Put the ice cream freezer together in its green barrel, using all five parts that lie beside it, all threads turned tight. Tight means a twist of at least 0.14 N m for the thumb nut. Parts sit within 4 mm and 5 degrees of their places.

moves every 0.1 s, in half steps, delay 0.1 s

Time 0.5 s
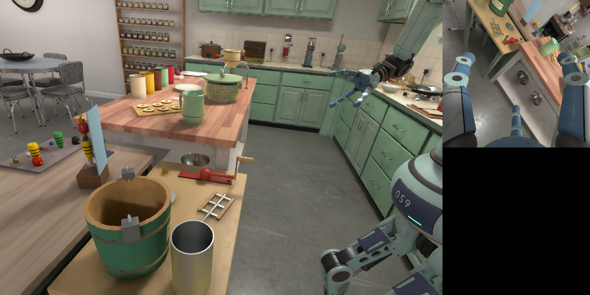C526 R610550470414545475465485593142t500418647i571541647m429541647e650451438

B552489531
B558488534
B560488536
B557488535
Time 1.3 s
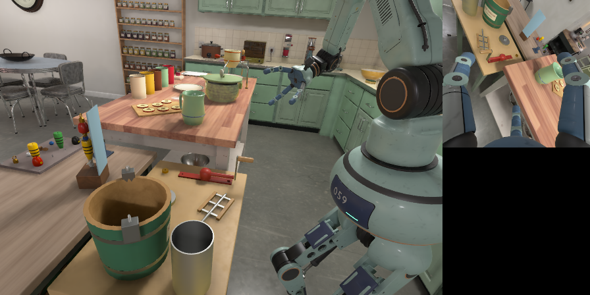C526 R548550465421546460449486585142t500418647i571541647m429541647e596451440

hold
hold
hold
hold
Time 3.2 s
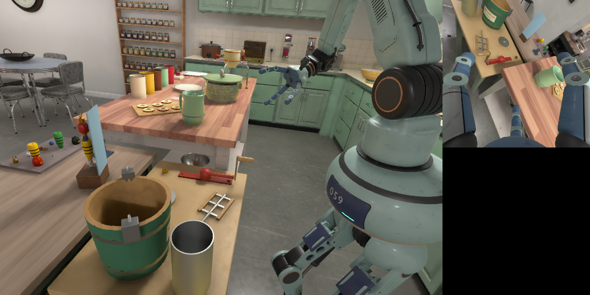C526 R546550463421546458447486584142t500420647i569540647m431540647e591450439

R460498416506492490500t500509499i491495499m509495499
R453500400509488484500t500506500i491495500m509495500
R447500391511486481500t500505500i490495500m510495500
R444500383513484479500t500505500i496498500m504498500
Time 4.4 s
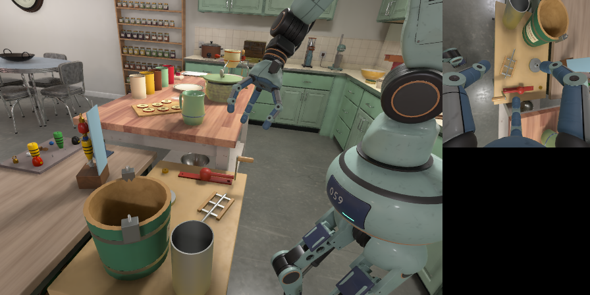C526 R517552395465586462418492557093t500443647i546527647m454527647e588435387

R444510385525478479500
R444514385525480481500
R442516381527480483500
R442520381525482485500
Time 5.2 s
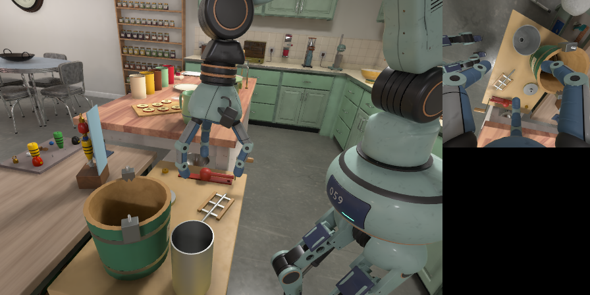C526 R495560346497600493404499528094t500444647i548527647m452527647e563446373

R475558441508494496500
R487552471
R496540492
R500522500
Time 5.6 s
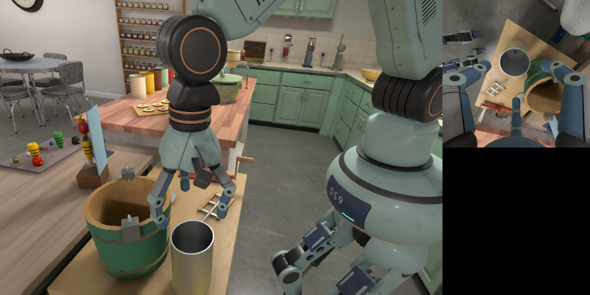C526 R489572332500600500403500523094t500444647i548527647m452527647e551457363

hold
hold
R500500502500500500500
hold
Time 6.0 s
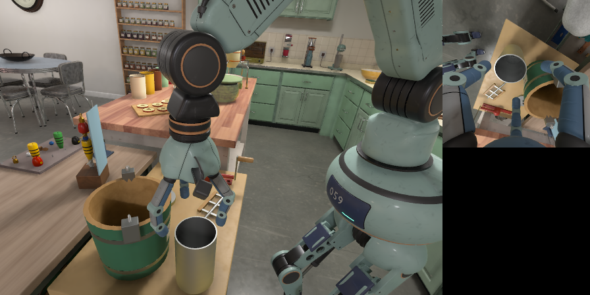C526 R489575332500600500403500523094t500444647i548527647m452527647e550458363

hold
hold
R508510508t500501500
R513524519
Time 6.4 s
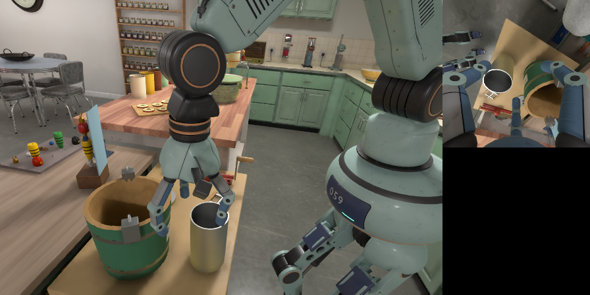C526 R489575332500600500403500523094t500444647i548527647m452527647e550458363

R517540525
R517550523
R511554515
R504556504
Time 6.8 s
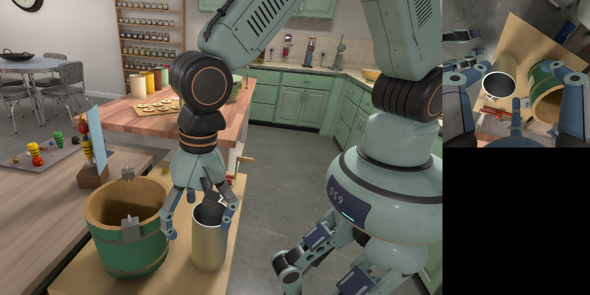C526 R492583337500600500403500523094t500445647i548527647m452527647e548460363

R500542500
R504540500
Rm502499503
R504534500
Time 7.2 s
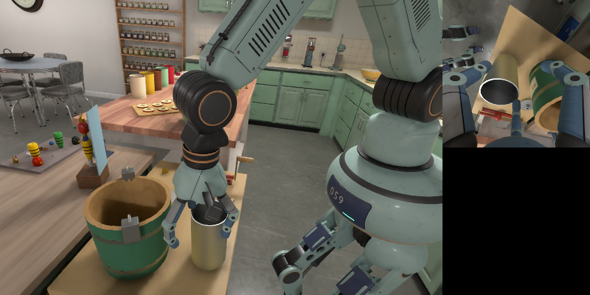C526 R492588337498600503403497523096t500445647i548527647m450530643e546462361

Rm504494505
Rm506491506
Rm510487506
Rm515482506
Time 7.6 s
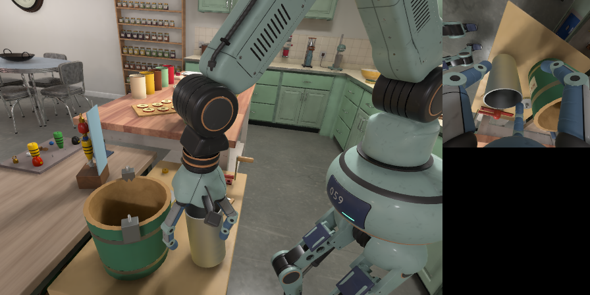C526 R492589338496600505403495522104t500445647i548527647m443542644e546463361

Rm521476506
Rm525472505
Rm527469504
Rm502495499
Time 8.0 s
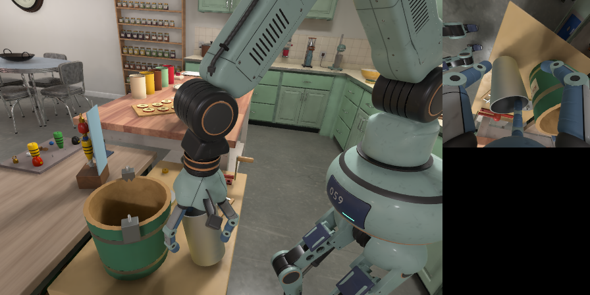C526 R493592337498600504403497522093t500445647i548527647m454528649e545464361

Rm493506498
Rm490510498
Rm492509498
Rm494507498
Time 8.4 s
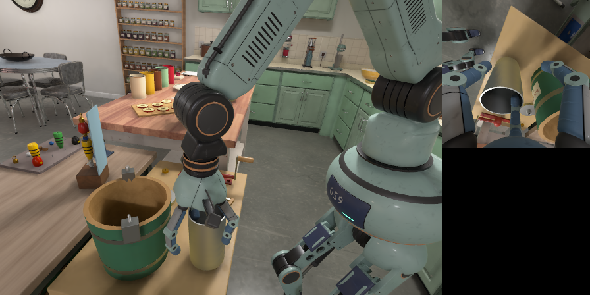C526 R493592337500600500403500523091t500445647i548527647m456523647e544464362

hold
Rm497503499
hold
Rm499502500
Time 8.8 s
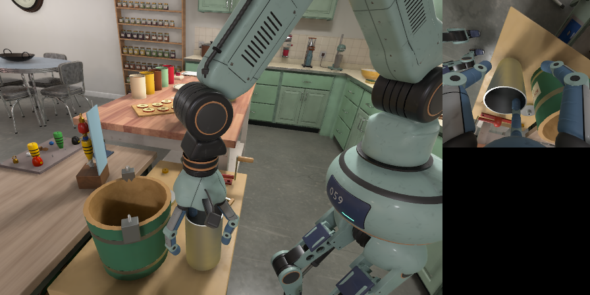C526 R493592337500600500403500523095t500445647i548527647m451529646e544464362

Rm500501500
hold
Rm501500501
R498490500
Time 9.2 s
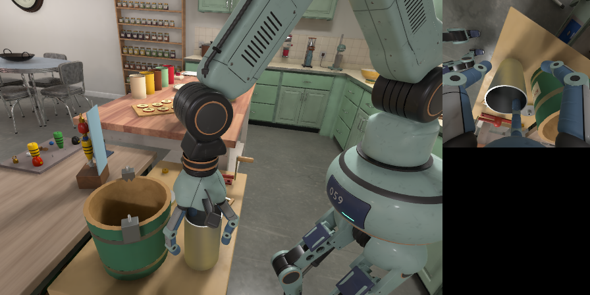C526 R493592337500600500403500523096t500445647i548527647m450529646e544464362

R498476500m502500501
R500466500m502499501
R502460500m501498500
R502458504
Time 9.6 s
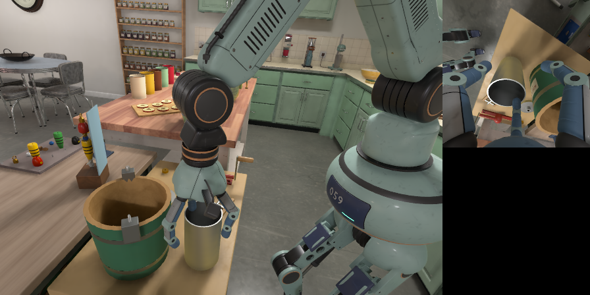C526 R493587337500600500403500523094t500445647i548527647m452529647e546462363

R503458512
R507462528500502500500
R510470545500504500500
R510478545500504500500
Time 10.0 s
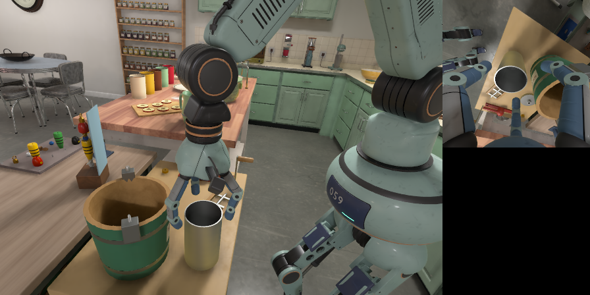C526 R494578341499600500403500524094t500445647i548527647m452527647e551456366

R508486534500504500500
R505492520
R502496508
R500500502
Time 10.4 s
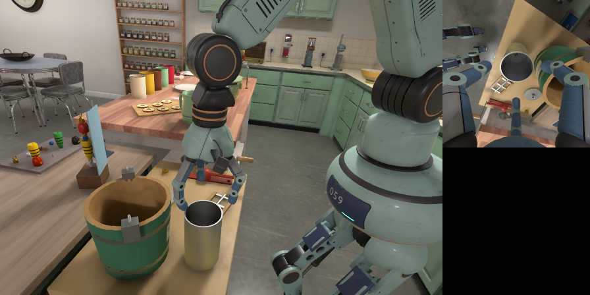C526 R495575348499600499404499526094t500445647i548527647m452527647e554453370

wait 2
R498514502
R496530502
R496546502
R496558502
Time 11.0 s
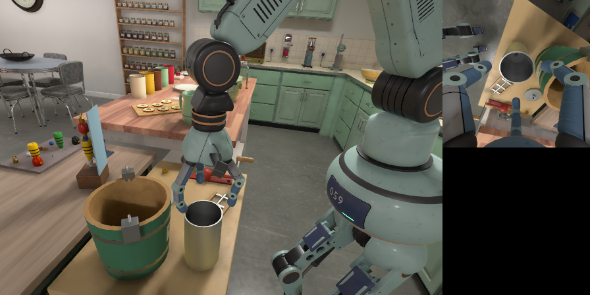C526 R495578348500600500403500526094t500445647i548527647m452527647e553454369

R498556502
R500544500
R500532500
R500520500
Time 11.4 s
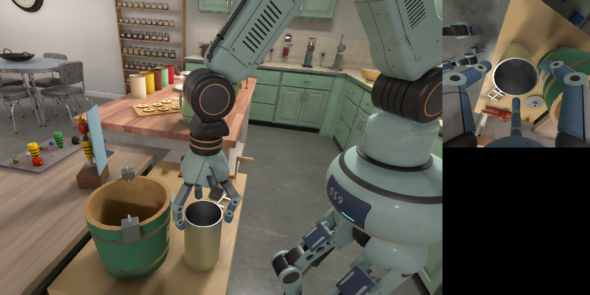C526 R494590348500600500404500526094t500445647i548527647m452527647e546460367

R500510500
hold
hold
R500500500t500504500i496498500m504498500
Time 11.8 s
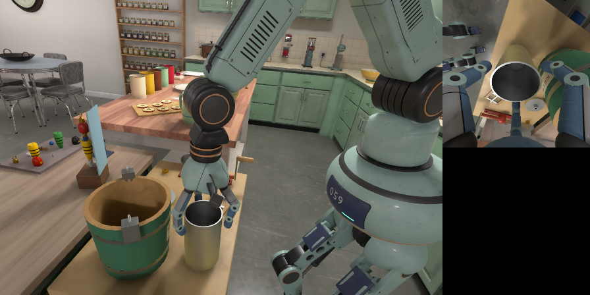C526 R494592348499600500404500526094t500445647i548527647m452527647e545462367

hold
Ri496498500m504498500
Rt500504500i496498500m504498500
Rt500504500i496498500m504498500
Rt500504500i496497500m504498500
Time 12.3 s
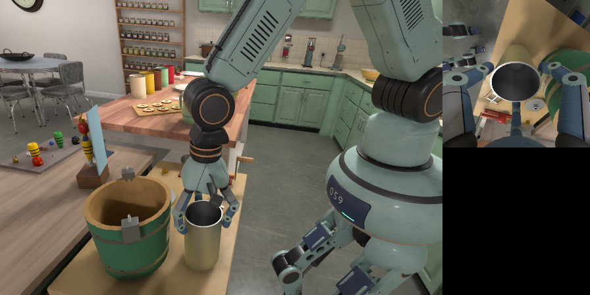C526 R494592348499600500404500526084t500450647i543525647m457525647e545462367

Rt500500499i496497499m504498499
Ri500500499m504497499
Rt500506499i494496499m506496499
Rt500516498i482490496m517490497
Rt500525495i471484491m527485492
Rt500526494i470482490m529483490
hold
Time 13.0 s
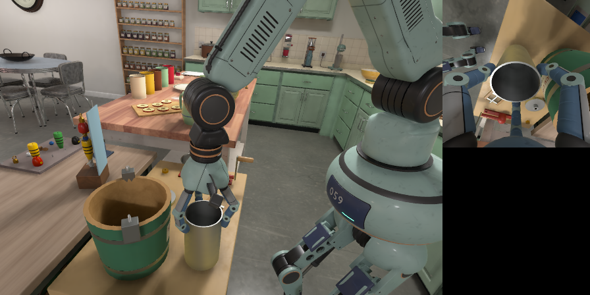C526 R494593348499600500404500526076t500453646i539523646m461523646e545462367

Rt500524494
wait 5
R502498500
hold
R500498500
hold
R500494500
R500478500
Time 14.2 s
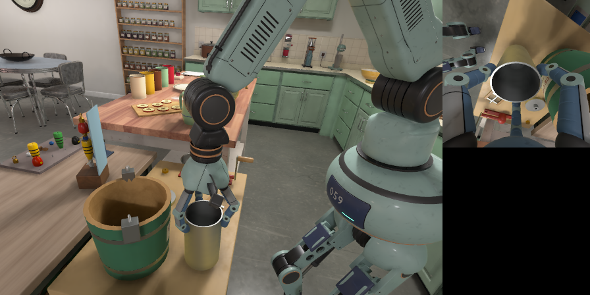C526 R494593348499600500404500526075t500454646i539523646m461523646e545462367

R500456500
R500424500500504500500
R498398500500508500500
R494378500500512500500
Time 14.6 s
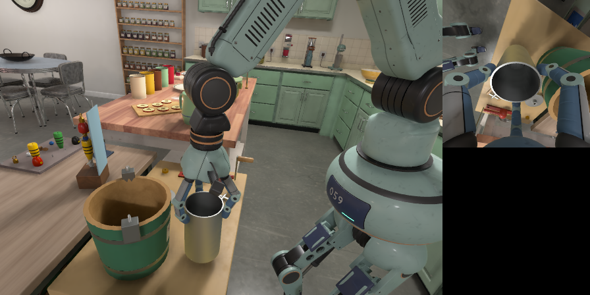C526 R494584348499600500404500527075t500454646i539523646m461523646e550457368

R490372501500514498500i472480490
R484368501500518498500
R476368501500520500500
R466374500500520500500
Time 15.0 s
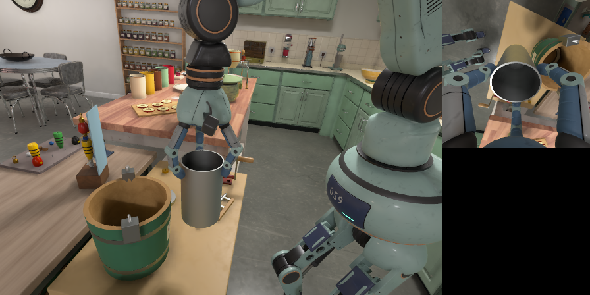C526 R492557349500600500407500537075t500454646i539523646m461523646e561447373

R452376500500522500500
R434396501500522500500
R414420504500520500500
R398464505500518500500
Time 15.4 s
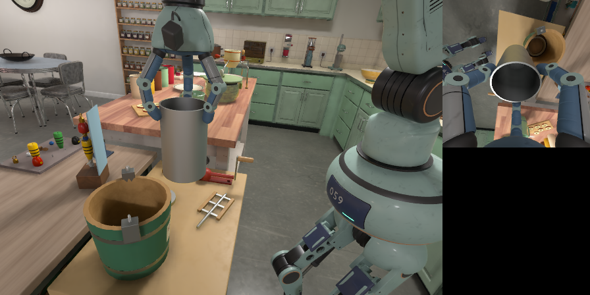C526 R482531349499600499414500551075t500453646i539523646m461523646e562447374

R394508503500514500500
R410548501500512500500
R432568501500510502500
R462562500
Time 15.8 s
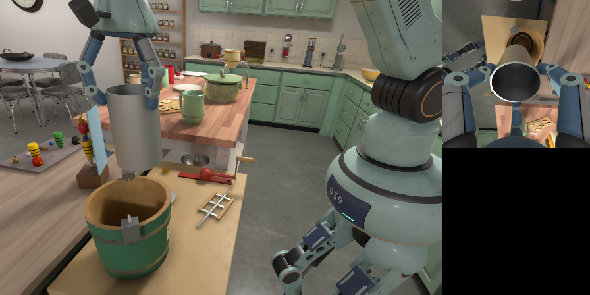C526 R461531349501600499421501561075t500453646i539523646m461523646e544461371

R486546501
R498524500
hold
hold
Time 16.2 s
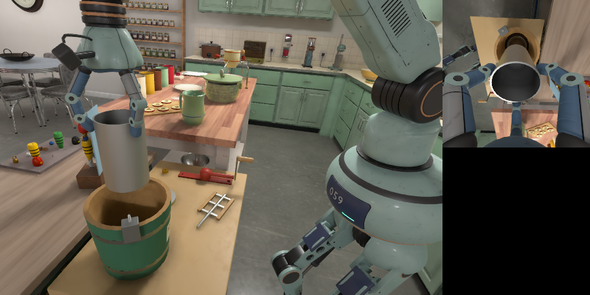C526 R456542349500600499422500563075t500453646i539523646m461523646e539467371

hold
hold
R500516500
R498538500
R496566502
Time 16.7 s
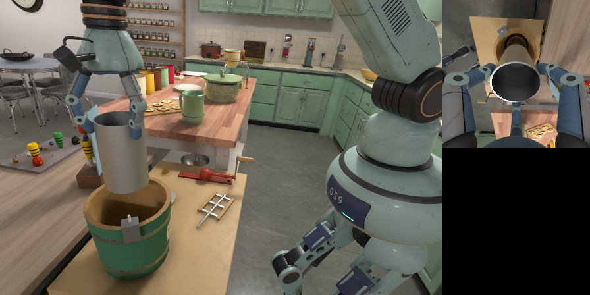C526 R456543349500600499422500563075t500453646i539523646m462523646e539467371

R498586502i471481490m528481490
R498602500
R498610500
R500608500
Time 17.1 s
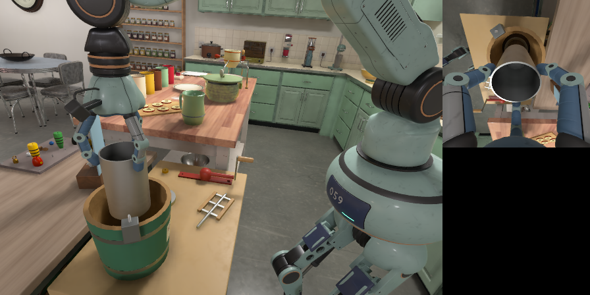C526 R455561349500600499422500563075t500453646i539523646m461522646e535472370

R500596500
R500576500
R502554500
R502534500
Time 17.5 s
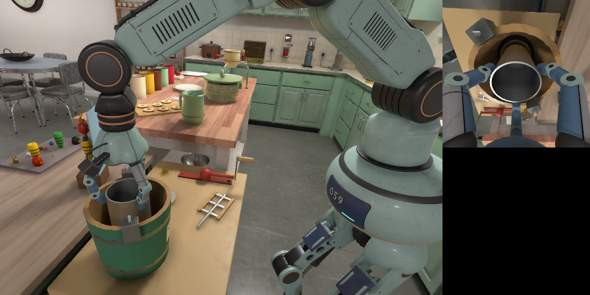C526 R455582349500600500422500563075t500453646i539523646m461522646e530480369

R500524500
R500520500
R500518500
R500512500
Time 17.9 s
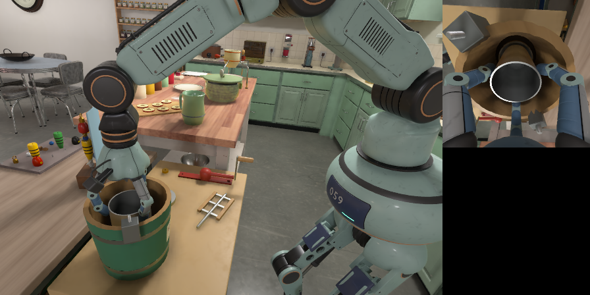C526 R455589349500600499422500563075t500453646i539523646m461522646e528483368

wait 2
Rt500513498i485490497m515491497
Rt500501500i500500501m501500500
R500502500t500498500i502501500m498501500
Rt500496500i503502500m497502501
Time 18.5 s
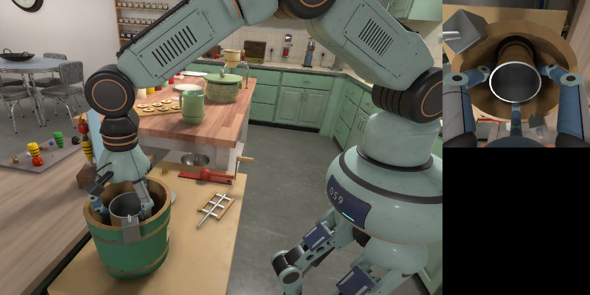C526 R455590349499600499422500563078t500451646i540523647m460523646e528484368

Rt500494500i507504500m493504501
R500498500i506503500
R500486500t500499500i503502500m497502500
R500472500
